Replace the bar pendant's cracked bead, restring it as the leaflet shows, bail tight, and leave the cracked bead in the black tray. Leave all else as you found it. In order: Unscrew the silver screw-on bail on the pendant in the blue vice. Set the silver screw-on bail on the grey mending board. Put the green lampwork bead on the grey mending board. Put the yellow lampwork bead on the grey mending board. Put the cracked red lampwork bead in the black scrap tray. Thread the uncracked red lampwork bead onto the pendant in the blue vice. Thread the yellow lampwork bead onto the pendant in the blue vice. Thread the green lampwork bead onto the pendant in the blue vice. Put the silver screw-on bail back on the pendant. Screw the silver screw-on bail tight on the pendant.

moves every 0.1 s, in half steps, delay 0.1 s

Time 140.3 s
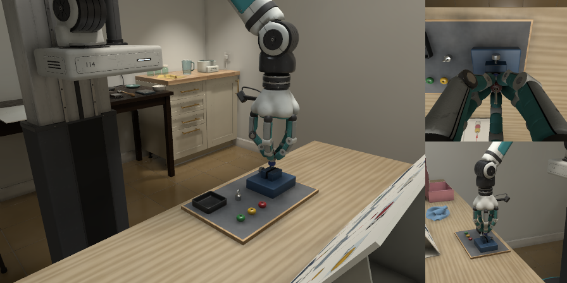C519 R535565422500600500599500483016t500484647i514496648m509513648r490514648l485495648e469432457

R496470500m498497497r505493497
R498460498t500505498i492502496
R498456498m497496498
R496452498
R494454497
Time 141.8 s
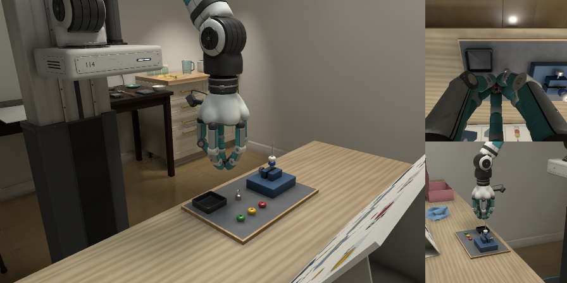C519 R503565404500600501599500483015t500486647i513496648m509513647r491513648l486495647e455424448

R477562489
R490542497
R496520500
Ri491501496m497496497r505493496l506503497
hold
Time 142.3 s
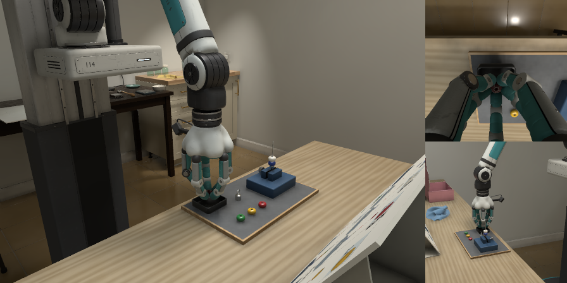C519 R497579401500600500599500483015t500486647i513496648m509513647r491513648l486495647e456431441

hold
hold
R498506500
R498514500
R498518502
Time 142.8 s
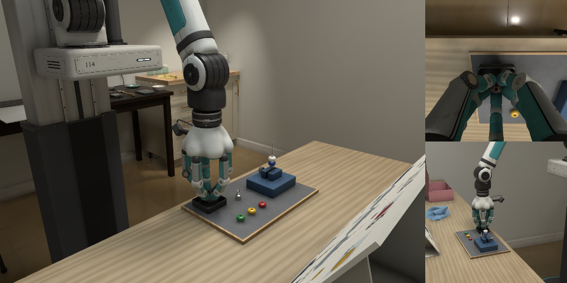C519 R497579401500600500599500483014t500486647i513496648m509513646r491513648l486496647e457432441

R498516502i492502496r504492496l506501498
hold
hold
Rt500504498i494501497m498497498r503495497l505501497
Rt500501499i498500499m499499499r501498499l502501499
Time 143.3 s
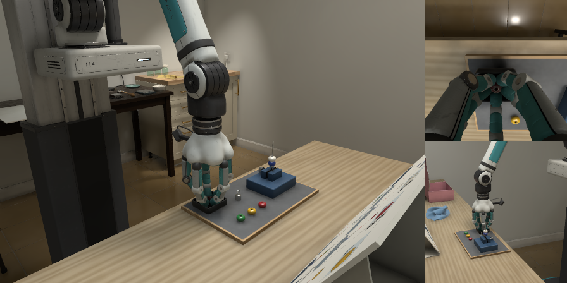C519 R497582401500600500599500483014t500486647i513496648m509512646r491513648l486495648e458434440

Rt500499500i501500500m500501500r500501500l499500500
R496498500m501501500
R496486500t500499500i501499500r499501500l499500500
R500468500i501499500m501501500r499501500l499500500
R506448499t500497500i503499500m502503500r498502500l497499500
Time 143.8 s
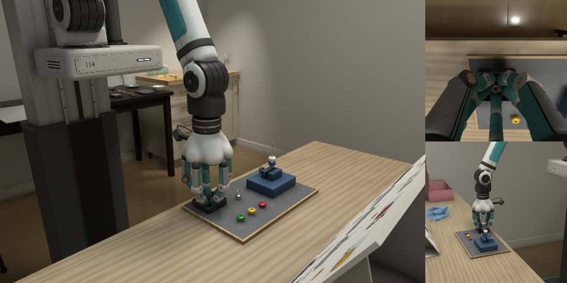C519 R497581401500600500599500483017t500484648i515496648m510514646r490514648l484495648e457433440

R518436498t500494499i507498499m504505500r497504499l495498499
R548452497
R580474493i504498499l497499499
R596492491t500499500m500501501
R596500491m499499501
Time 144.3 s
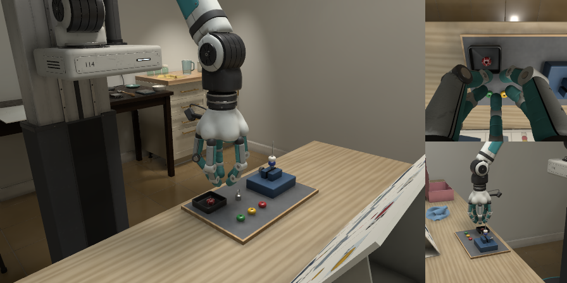C519 R507570400500600500599500483028t500478647i521493647m513518646r487517647l480493647e458430445

R578516493m499499500r500500499
R554532496
R528538497
R508534499
R498518500i500501500
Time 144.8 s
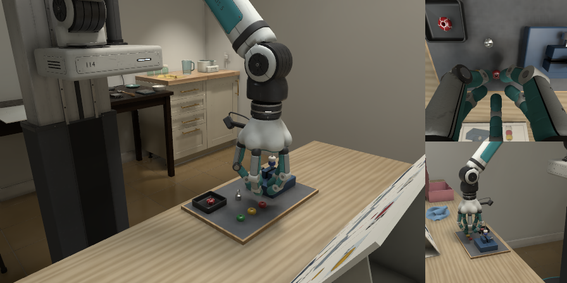C519 R526576398499600500599501483028t500478647i521493647m512517647r487518646l479493647e467443444

R496504500
hold
hold
R498508498
R498516498
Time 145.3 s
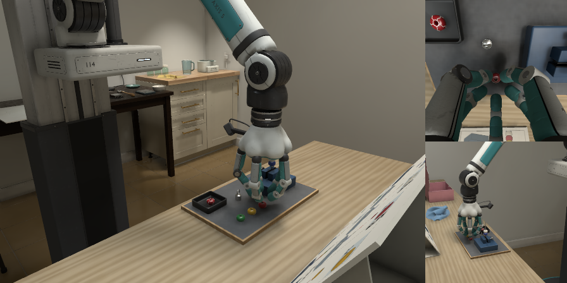C519 R526578398500600500599500483028t500478647i521494647m512517646r487518646l479493647e468444443

R498520500
R498518500
R498516500
R498512500
hold
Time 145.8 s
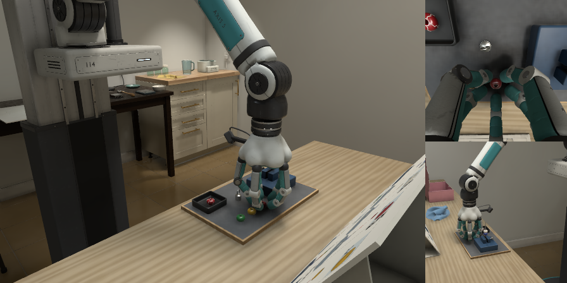C519 R526583398500600500599500483028t500478647i521494647m512517646r487518646l479493647e469448442

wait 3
Rt500502500i497500500m499499500r501499500l502501500
Rt500505500i494501500m497496500r503497500l505502500
Rt500505500
Rt500506500i494502499m497496500r503496500l505502500
R498500498t500505500i494502499m497496500r502496500l505502500
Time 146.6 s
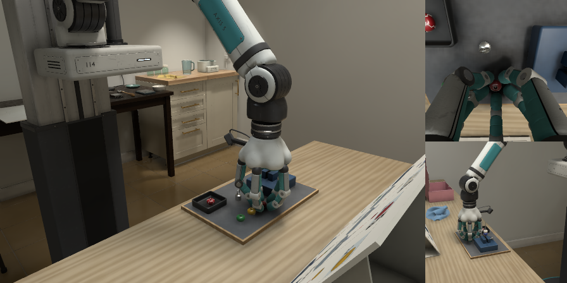C519 R526584398500600500599500483021t500482647i517494647m511515647r489516646l483495647e469449442

Rt500506500i494502500m497496500r502496500l505501500
Rt500500499i499500499r503496500l506502499
Ri500500499m500500499r502498500l502500499
Rt500506497i493502496m496495496r503496497l506502496
Rt500508497i490503495m495493495r503496496l507503495
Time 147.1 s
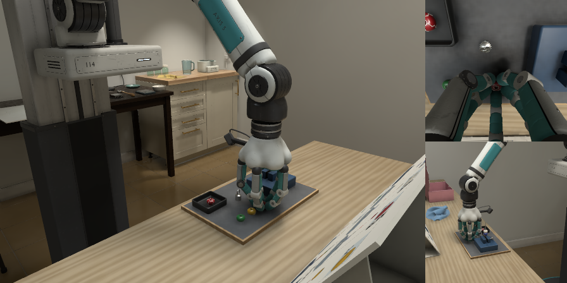C519 R526584398500600500599500483015t500485647i515495647m509512648r491512647l486495648e469449442

R496498500
R498486500i492502496r503496497
R498468500t500505498i493502497m496494497l506502497
R498444500
R498426500
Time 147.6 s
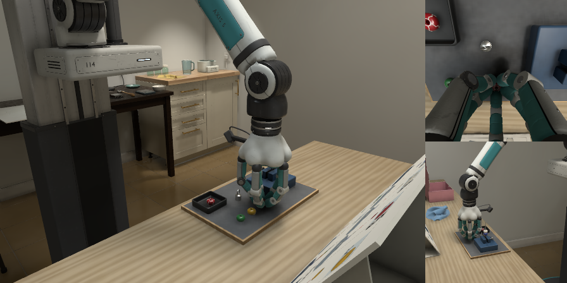C519 R526581398500600500599500483013t500487647i514496647m508512647r491512646l487496647e469447443

R499418506t500504498r503497498l505501498
R502418514
R510424531m497494497
R516430551i493501497l505502497
R522442568
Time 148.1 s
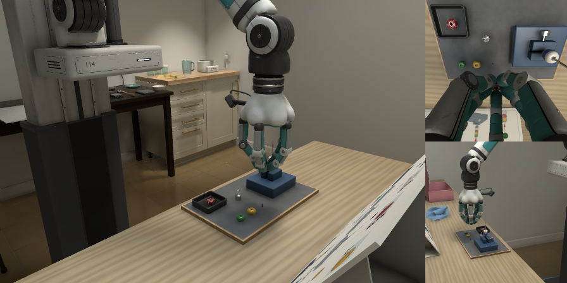C519 R527561402500600500599500483013t500487647i513496647m508512647r491512646l487496647e464433449

R525454578
R524470572
R518482556
R510500533
R504514514
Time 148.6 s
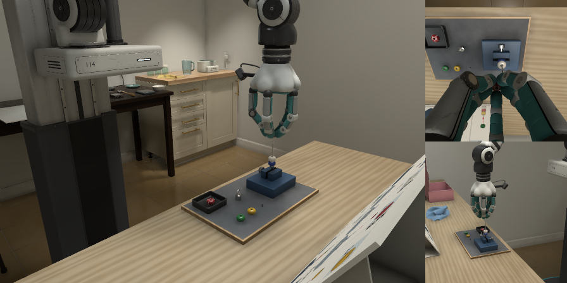C519 R534550420500600500599500483013t500487647i514496648m509512647r492512646l487496647e464425459

R498514504
hold
hold
R496500498
R496504498
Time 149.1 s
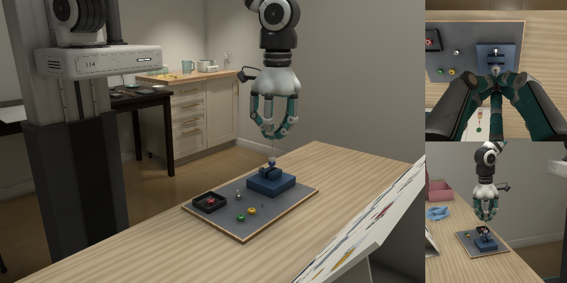C519 R535553422500600500599500483013t500487647i514496648m509512647r492512646l487496647e465425460

R498508498
R498510500i493502496m496494496r502496498l504501498
R496516500
R496520500
R498526500
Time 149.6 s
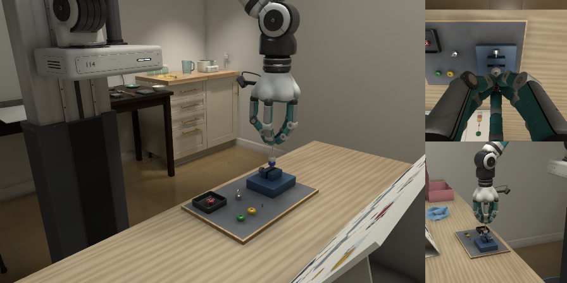C519 R534556422500600500599500483013t500487647i513496647m508512647r491512646l486496647e466427459

R498528500
R496528500
R496522498
R498512498
hold
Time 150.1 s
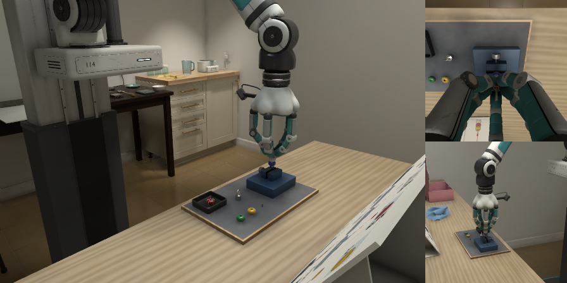C519 R535564421500600500599500483013t500487647i513496647m508512647r491512646l486496647e469431458

hold
R496498500
Rt500504498i494501497m498496498r502497499l504501499
Rt500501499i498500499m499499499r501499499l501500499
Rt500499500i501500500m501500500r500500499l500500499
Rr500501500l499500500
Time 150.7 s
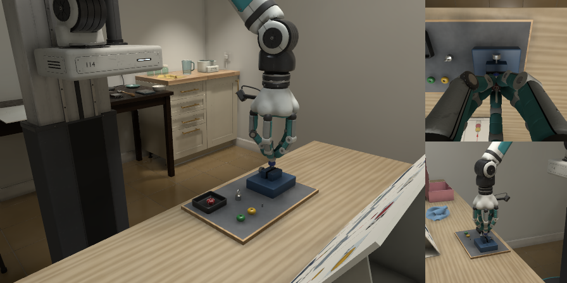C519 R534564421500600500599500483013t500486647i513496647m508512647r491512647l486496647e469432457

R498498500t500499500i501500500m501500500r499501500l499500500
Rt500499500m500501500r499501500l499500500
R498496500t500497500i503499500m502503500r498503500l497499500
R498484500t500493499i506498499m504505499r496506500l494498499
R496468500r497505500
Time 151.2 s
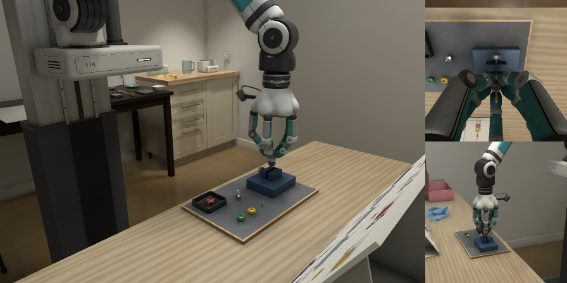C519 R535564421500600500599500483018t500484647i515495648m510514647r490514646l484495647e469432458

R496450500m502503500l497499500
R496442496t500499500r500500501
R490450481i500499500
R480470462
R469500439
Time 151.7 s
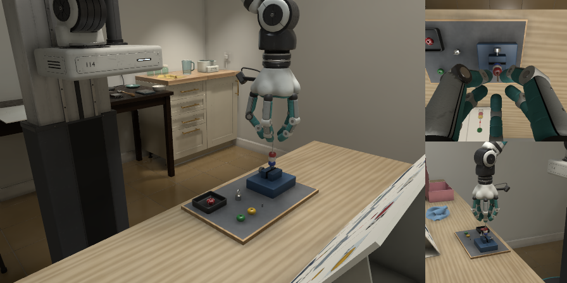C519 R534552420500600500599500483028t500478647i521494647m513518647r487518647l480494647e465425459

R461526424
R457538418
R457540422
R462548432
R470560445
